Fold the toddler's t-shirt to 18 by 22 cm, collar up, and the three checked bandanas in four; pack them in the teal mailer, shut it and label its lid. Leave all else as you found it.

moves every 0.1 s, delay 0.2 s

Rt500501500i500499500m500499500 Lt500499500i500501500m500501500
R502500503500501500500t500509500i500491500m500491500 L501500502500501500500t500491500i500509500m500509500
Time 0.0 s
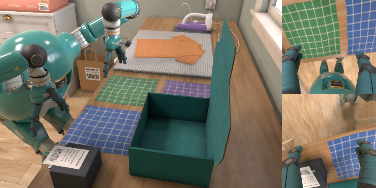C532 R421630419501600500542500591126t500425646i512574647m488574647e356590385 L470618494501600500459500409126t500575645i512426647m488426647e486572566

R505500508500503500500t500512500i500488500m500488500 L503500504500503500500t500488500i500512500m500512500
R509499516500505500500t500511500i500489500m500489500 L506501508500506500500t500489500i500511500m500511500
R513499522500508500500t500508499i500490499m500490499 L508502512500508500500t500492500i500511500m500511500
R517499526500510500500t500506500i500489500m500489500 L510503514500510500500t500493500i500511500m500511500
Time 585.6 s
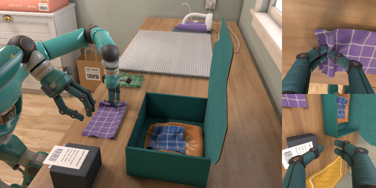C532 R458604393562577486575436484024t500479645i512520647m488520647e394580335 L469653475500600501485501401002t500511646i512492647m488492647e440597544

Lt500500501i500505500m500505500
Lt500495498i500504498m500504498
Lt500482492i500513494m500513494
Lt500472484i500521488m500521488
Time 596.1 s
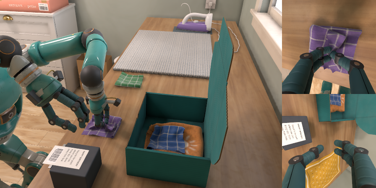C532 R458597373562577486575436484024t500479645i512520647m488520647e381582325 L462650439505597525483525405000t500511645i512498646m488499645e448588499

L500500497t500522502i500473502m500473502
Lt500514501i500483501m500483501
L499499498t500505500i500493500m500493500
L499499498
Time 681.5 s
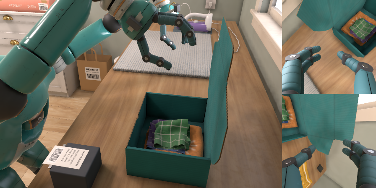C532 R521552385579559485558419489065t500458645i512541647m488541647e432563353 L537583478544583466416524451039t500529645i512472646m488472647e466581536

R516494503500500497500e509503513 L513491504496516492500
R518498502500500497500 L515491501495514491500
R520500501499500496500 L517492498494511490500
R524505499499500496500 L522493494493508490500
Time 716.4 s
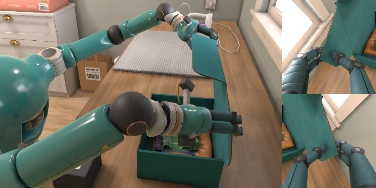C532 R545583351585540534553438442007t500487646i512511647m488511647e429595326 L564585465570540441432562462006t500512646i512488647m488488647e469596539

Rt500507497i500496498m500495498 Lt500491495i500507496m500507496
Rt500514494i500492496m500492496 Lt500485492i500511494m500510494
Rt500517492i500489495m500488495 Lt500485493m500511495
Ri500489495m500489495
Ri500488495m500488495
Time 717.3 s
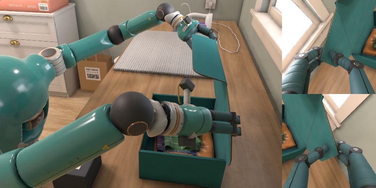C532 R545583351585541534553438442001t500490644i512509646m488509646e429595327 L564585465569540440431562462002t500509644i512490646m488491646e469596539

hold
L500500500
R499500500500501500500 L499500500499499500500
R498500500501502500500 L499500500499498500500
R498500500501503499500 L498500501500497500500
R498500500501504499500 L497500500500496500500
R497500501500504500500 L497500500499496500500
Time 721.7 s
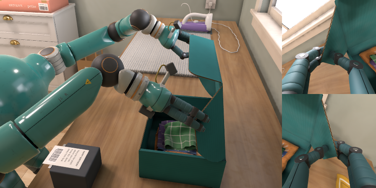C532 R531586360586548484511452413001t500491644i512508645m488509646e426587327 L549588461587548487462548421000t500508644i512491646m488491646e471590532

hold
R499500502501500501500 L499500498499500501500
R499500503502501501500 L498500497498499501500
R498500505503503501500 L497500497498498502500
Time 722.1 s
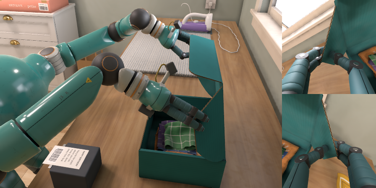C532 R531586360586549484510453412000t500491644i512508645m488509646e426586327 L548588460587549488462547420000t500508644i512491646m488491646e471590531

R498500506504503502500 L496500496498497503500
R498500506504503503500 L495501495497496504500
R497500506505504503500 L495501494496496504500
R497500507505505502500 L496501495496496504500
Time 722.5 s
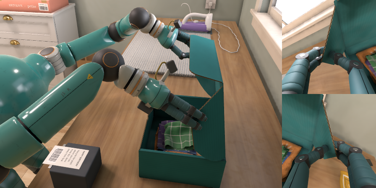C532 R530586362584552483508458410000t500491645i512508645m488508646e428586329 L547588459585551490464542417000t500508644i512492646m488491645e472589529

R498500507505504502500 L496500495496496504500
R498500506505504503500 L496501494496496504500
R498500506505504503500 L496501494496496504500
R498500507505504502500 L496501495496496504500
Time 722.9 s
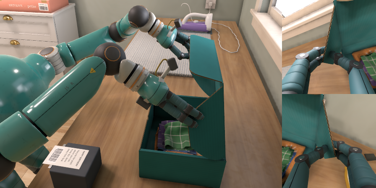C532 R529586364581556482503465406000t500491645i512507645m488507645e430585331 L545588457583556492468535412000t500508644i512492645m488492645e473588526

R499500507505505501500t500511495i500491497m500489495 L497501495496496503500
R499500506505505501500 L497500495495496503500
R499500507505504501500 L497500494495496503500
R499500507505504501500t500512495i500491496m500488495 L497501494496496503500
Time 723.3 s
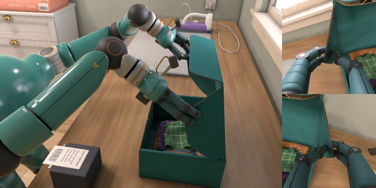C532 R528586367578559481497472404000t500491645i512506645m488507645e431584333 L544588455580559493471528408000t500508644i512492645m488492645e474588523

R499500507505504501500 L497501495496495503500
R499500506506504501500 L497500495495495503500
R499500506506504501500 L498500494495496502500
R500500506505504501500 L498500494495496502500
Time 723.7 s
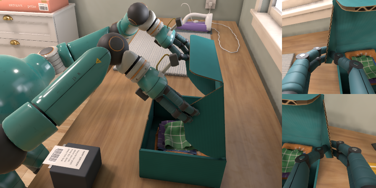C532 R528586370576562481492480402000t500491645i512506645m488507645e433584335 L542588453578562494477520405000t500508644i512493645m488493645e475587519

R500499507505504501500 L498500494495496503500
R500499506506504501500t500513494m500490495 L499500494495496502500
R500499506506504500500e501496504 L499500495495496502500
R500500506505504500500 L499500495495496502500
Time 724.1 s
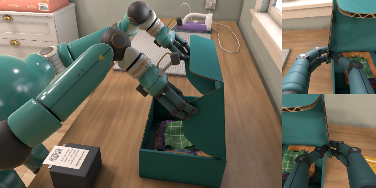C532 R528586372574565482486488402000t500491645i512506645m488506645e435583338 L541588450576564494482512402000t500508644i512493645m488493645e476587517

R500499506505504500500 L498501494494496501500
R501499506506504499500 L499501494494496501500
R501499506506504499500 L499500494495497502500
R501500505505504500500 L499500495495497502500t500488494m500509496
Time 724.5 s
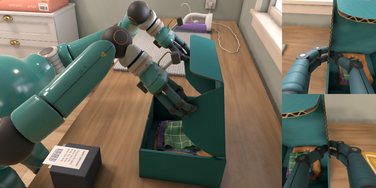C532 R528586375574566483480497402000t500491645i512506645m488506645e436582339 L541588448575565493488503401000t500509644i512493645m488493644e477587514

R501500505505503500500 L499500495495497501500
R501500504504502500500 L499501496496497501500
R500500503503502500500 L499501497
L499500499499499500500
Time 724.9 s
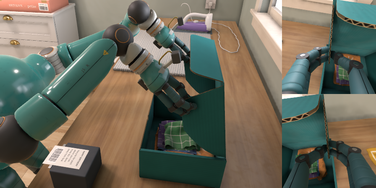C532 R528586377573567484476504403000t500491645i512506645m488506645e437583341 L540588446574566492492496400000t500509644i512494645m488493644e477587513

Rt500514493i500493497m500490496 L500500500
hold
hold
R499501501500500499500 L498501500
R497502501 L496502500499501499500
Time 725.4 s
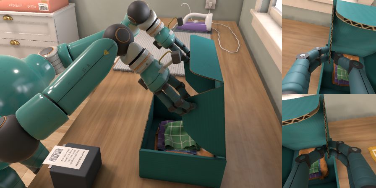C532 R528586377573567484475505403000t500491645i512506645m488506645e437583341 L540588446574566492493495400000t500509644i512494645m488493644e477587513

R494503501501499498500 L494504501499501498500
R492504501501498497500 L493505502499501498500
R491505501501498497500 L492506501498501497500
R491506502501499497500 L492506501498501497500t500487494i500506498m500508497
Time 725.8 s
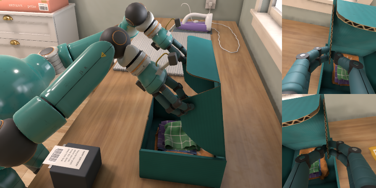C532 R526588377575564486476506403000t500491645i512506645m488506645e435584338 L538590446576564490492494400000t500509644i512494644m488493644e477589515

R491506502501499497500 L492507502498502497500
R491506501501499497500 L491507502498502498500
R491507501501498497500 L491508502498501498500
R491507502501498497500 L491507501498501498500
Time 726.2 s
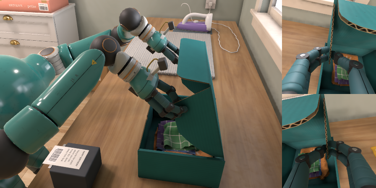C532 R522591378578561488478508403000t500491645i512505645m488506645e433587333 L535593447578560486489492401000t500508644i512493645m488493645e476591521

R492507502501499498500i500494498 L492507501499501498500
R492507502501499498500 L492507502499501498500
R492507502501498498500e492502491 L492508502498502498500
R491508502501498498500 L492508501
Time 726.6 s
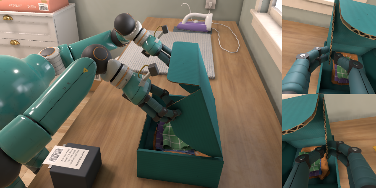C532 R519594379581557490481511402000t500491645i512506645m488506645e430589329 L531595448580557484488490401000t500508644i512493645m488492645e475594525

R492507501501498498500 L492508502499501498500
R492508501500498498500 L492508502499502498500
R492508501500498498500 L492508502499502498500
R492508501501498498500 L493508502499502498500
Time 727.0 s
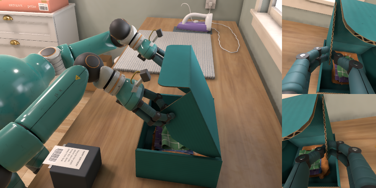C532 R515597379584554493484512402000t500491645i512506645m488507645e426591325 L527599448582554481484488402000t500508644i512493645m488492645e474596529

R493508501501498498500 L493508501499502498500
R494507501500498498500 L494507501499502498500
R495506500500499498500 L496506501
R497504500 L497504501499501499500
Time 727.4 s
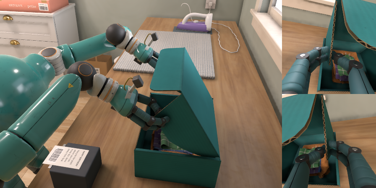C532 R512600379586551495487513402000t500491645i512506645m488507646e423593322 L524602449583551477481487403000t500508644i512493645m488492645e473598533

R499502501 Li500506498m500510495
L500501500
hold
hold
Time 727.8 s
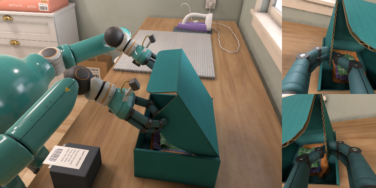C532 R512601379586550495487513402000t500491645i512506645m488507646e423594321 L524603449584550476480487403000t500508644i512493645m488492645e472599534

R498502500500499500500 L499502500
R497504500500498499500 L498504500500501500500
R496506500501497499500 L496506501499502499500
R495507500502497498500t500514492i500495499 L495508502498503498500
R494509501501496498500 L495509502498504498500
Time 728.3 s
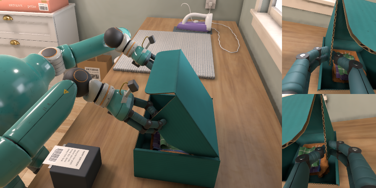C532 R511602379587549498490514401000t500491645i512506645m488507646e421595320 L523604449584549475479486403000t500508644i512493645m488492645e472599535

R494509501501496498500 L494509502498504498500
R494509500502496498500 L494510501498504498500
R494510500502496498500i500493498 L495510502498504499500
R494510500501496498500 L495510502499504499500
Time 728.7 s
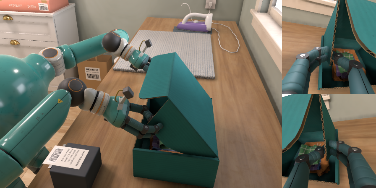C532 R508606380589546503496516401000t500492645i512507646m488507646e417598316 L520608450584545469473484405000t500508644i512493645m488492645e469602541

R494510500501496498500e487502492 L495510502499504499500e491500514
R495511499501495498500 L496511502499505499500t500487493i500505498m500511495
R495510499500495499500 L496510502499505499500
R495510500500495499500 L496510502499504499500
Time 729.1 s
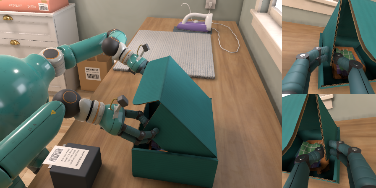C532 R506610379590542509502517401000t500491645i512507646m488508646e412599313 L518612451582543463467483407000t500508644i512493645m488492645e465603546

R496509500501496499500 L496509502499504499500
R497507500501497499500 L498507502499503499500
R498506500 L498505501
R499503500500499500500 L499503500500501500500
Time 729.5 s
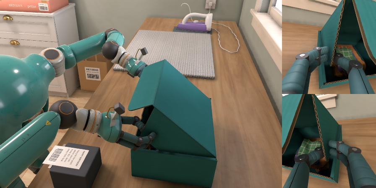C532 R504614379590540515508517402000t500491645i512507646m488508646e408601311 L517616452581540458461483409000t500508644i512493644m488492646e462604551

hold
hold
R500501499 L500500501i500504499
R500501498 L501500502
R500500498 L501500502
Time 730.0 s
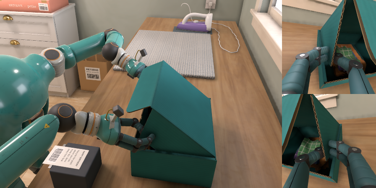C532 R504615379590540515509517402000t500491645i512506646m488508646e407601310 L516617452581540457460483410000t500508644i512493644m488491646e461604551

R500500498 L501500502
hold
hold
Rt500512495i500497499m500491496
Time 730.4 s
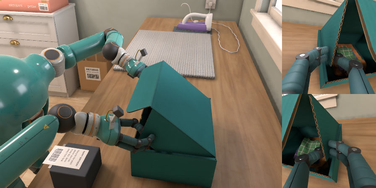C532 R504615379590540515509517402000t500490645i512506646m488507646e407601310 L517617453581540457460483410000t500508644i512493645m488491646e461604552

Rt500504499i500499500m500497499
Rt500499500i500501500m500501500
Rt500498499i500502500m500502500
Rt500498499i500504500m500504500
R500500499t500497499i500505500m500505500
Rt500488500i500514501m500513501 L500500501
R500500500t500477500i500521501m500520501 Li500503500m500512495
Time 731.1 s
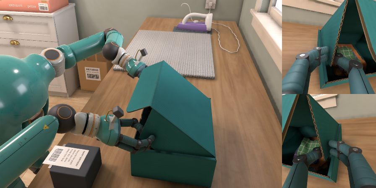C532 R504615378590540515509517402007t500486645i512509646m488511646e406601310 L517617453581540457460483410000t500508644i512493645m488491646e461604552

Rt500473500i500526501m500525501
Rt500483500i500520500m500519500
Rt500493500
hold
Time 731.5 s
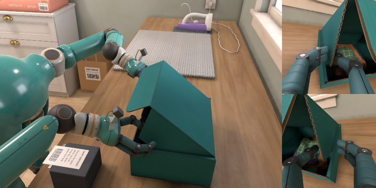C532 R504615378590540515509517402056t500460645i512534647m488534647e406601310 L517617453581540457460483410000t500508644i512493645m488491646e461604552

Rt500501500
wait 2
R497498499
R492496498
R487494496499499501500
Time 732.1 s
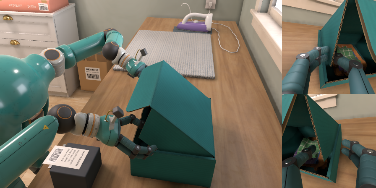C532 R504615378590540515509517402062t500460646i512539646m488539647e406601310 L517617453581540457460483410000t500508644i512493645m488491646e461604552

R484493494498498501500
R482492493496496501500
R481491492494495503500
R483490491492494504500
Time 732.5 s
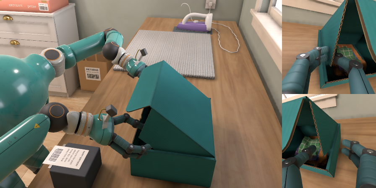C532 R498612376590541516511515402062t500460646i512539646m488539647e398598308 L517617453581540457460483410000t500508644i512493645m488491646e461604552

R486488492490492505500
R488488492489491505500
R488487493489490505500
R489486494489490505500
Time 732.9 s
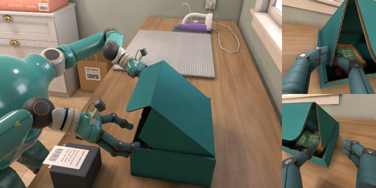C532 R490608373585549520521503402062t500460646i512539646m488539647e391593307 L517617453581540457460483410000t500508644i512493645m488491646e461604552

R492486495489491505500
R494486498489491505500
R495485500489491505500
R497484502489491505500
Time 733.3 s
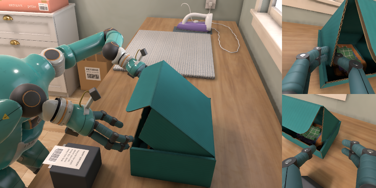C532 R486602371578559522534490407062t500460646i512539646m488539647e390591307 L517617453581540457460483410000t500508644i512493645m488491646e461604552

R498483503488490505500e517491507
R498482505488490505500
R499481506489491505500
R500481506489491505500
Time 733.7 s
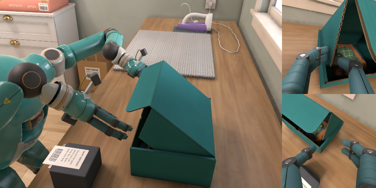C532 R484595371570568522549477416062t500460646i512539646m488539647e398588310 L517617453581540457460483410000t500508644i512493645m488491646e461604552

R500482507489491505500
R500483509489491505500
R501485509489491505500
R502488510489491505500
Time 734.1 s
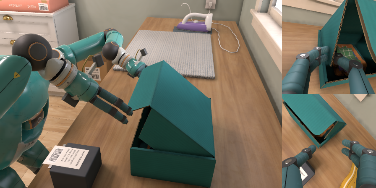C532 R483587374561577519562469428062t500460646i512539646m488539647e408583316 L517617453581540457460483410000t500508644i512493645m488491646e461604552

R504491511489491504500
R506492514489491504500
R509493517489492504500
R512494520489492505500
